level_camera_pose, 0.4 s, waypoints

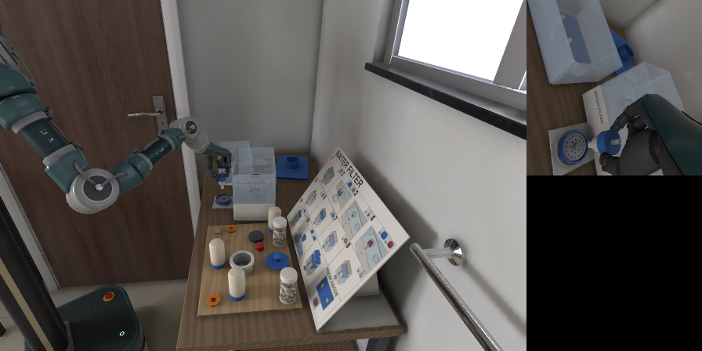R -147 512 916, 16 97 -17, 72 0 70, 15, tips 15 26 124, 16 69 125, 7 43 63, -10 41 57, -21 40 52. Base. Camera 628, 0 49 87, 100 0 0
R463628479516597483572500570015t500500500i500500500m500500500r500500500l500500500 B500500500

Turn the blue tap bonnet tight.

R463628479505597476598500521001t503512497i501489497m500501499r499503498l500501499
